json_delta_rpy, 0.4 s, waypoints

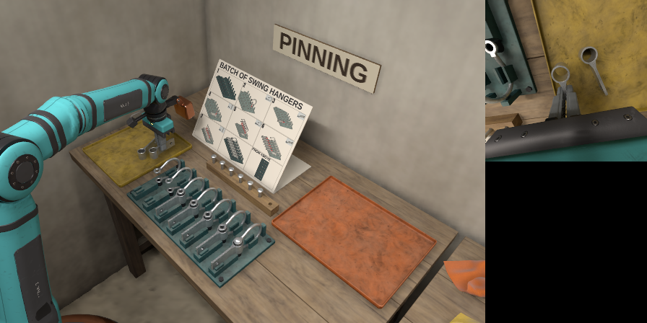R 610 409 55, 0 0 -100, -24 97 0, 4. Base. Camera 258 -609 900, 42 62 -66, 83 -56 0

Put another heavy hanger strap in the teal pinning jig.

{"arm": {"position": {"x": -25.6, "y": -42.4, "z": 56.8}, "rotation": {"roll": -0.1, "pitch": 0.1, "yaw": 9.3}, "grip": 0.00}}
